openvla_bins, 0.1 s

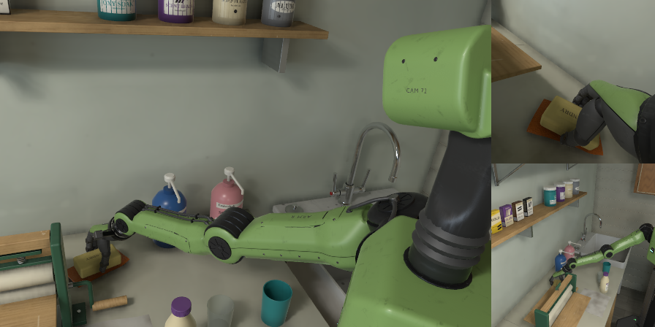R -400 258 1093, -28 90 35, -64 -44 63, 54, tips 15 10 125, 21 79 125, 4 79 125, -12 79 122. Camera 800, 10 -88 -46

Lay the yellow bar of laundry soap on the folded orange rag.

128 128 128 128 128 128 151 128 126 128 128 130 128 128 130 128 128 130 128
